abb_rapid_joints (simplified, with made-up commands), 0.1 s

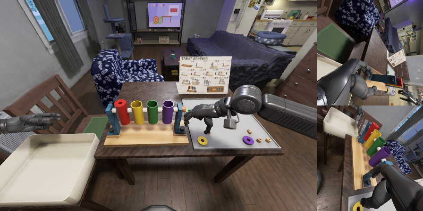R joints 90 62 -82 119 89 -57 1, 438 -167 171, 0 0 -100, 56 83 0, 70, tips 15 4 124, 24 89 125, 6 89 125, -10 40 66, -22 39 59. L joints 25 71 -13 62 141 -80 31, 461 472 200, 1 -100 0, -82 -1 57, 34, tips 15 -22 124, 23 -72 126, 6 -72 125, -10 -40 66, -21 -39 59. Torso joints 235. Base. Head 0 36. Camera 127 1 579, 74 0 -67, 0 -100 0
T_ROB_R: MoveAbsJ [90.1,62.0,-82.4,118.7,88.8,-56.8,0.6], v10, fine, tool0;
T_ROB_R: g_MoveTo 69.7;
T_ROB_R: Set_thumb [14.9,4.4,124.2];
T_ROB_R: Set_index [23.7,89.0,125.4];
T_ROB_R: Set_middle [6.5,89.4,125.1];
T_ROB_R: Set_ring [-9.8,40.1,65.9];
T_ROB_R: Set_little [-21.5,39.1,59.4];
T_ROB_L: MoveAbsJ [24.8,71.3,-12.6,62.1,140.7,-80.1,31.2], v10, fine, tool0;
T_ROB_L: g_MoveTo 34.3;
T_ROB_L: Set_thumb [14.8,-22.3,124.1];
T_ROB_L: Set_index [23.3,-71.7,125.5];
T_ROB_L: Set_middle [5.9,-71.5,125.2];
T_ROB_L: Set_ring [-9.9,-40.0,66.0];
T_ROB_L: Set_little [-21.0,-38.8,59.3];
Set_torso [234.5];
Set_base [0.0,0.0,0.0];
Set_head [0.0,36.4];

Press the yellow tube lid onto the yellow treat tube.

T_ROB_R: MoveAbsJ [84.6,65.7,-82.6,112.5,94.7,-53.7,-16.2], v300, fine, tool0;
T_ROB_R: g_MoveTo 70.2;
T_ROB_R: Set_thumb [15.0,4.1,124.2];
T_ROB_R: Set_index [23.6,89.1,125.4];
T_ROB_R: Set_middle [6.5,89.6,125.1];
T_ROB_R: Set_ring [-9.8,40.1,66.0];
T_ROB_R: Set_little [-21.1,39.0,59.6];
T_ROB_L: g_MoveTo 34.2;
T_ROB_L: Set_thumb [14.5,-22.5,124.0];
T_ROB_L: Set_index [23.1,-71.5,125.6];
T_ROB_L: Set_middle [5.8,-72.0,125.3];
T_ROB_L: Set_ring [-9.9,-40.1,66.2];
T_ROB_L: Set_little [-20.6,-38.7,58.8];
